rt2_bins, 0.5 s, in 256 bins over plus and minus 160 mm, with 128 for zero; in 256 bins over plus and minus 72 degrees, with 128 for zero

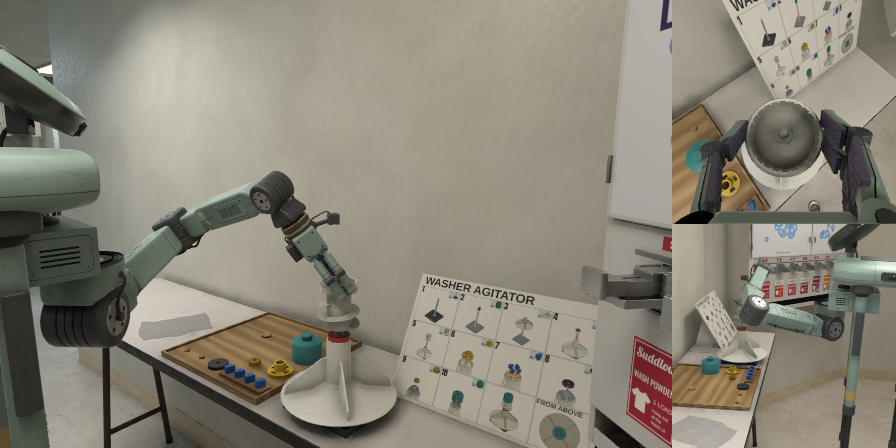R 667 -203 1027, 48 -31 -82, -54 -84 0, 83. Base. Camera 7 -867 1305, 69 71 -16, 72 -70 0

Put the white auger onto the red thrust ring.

0 128 128 116 128 128 128 43 128 128 128
